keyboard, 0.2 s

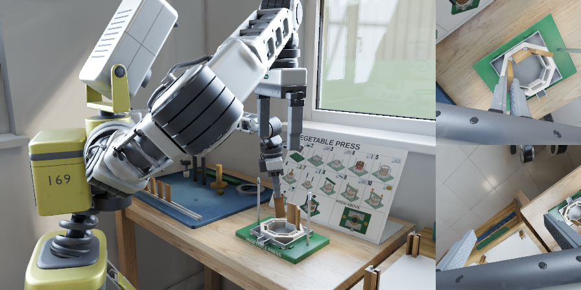R 106 131 639, 0 100 0, -29 0 96, 110. L 180 398 1062, 14 99 -1, -7 0 -100, 7. Base. Camera 535, 0 22 98, 100 2 0

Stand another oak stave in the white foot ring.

L> a1 f10 s1 x7
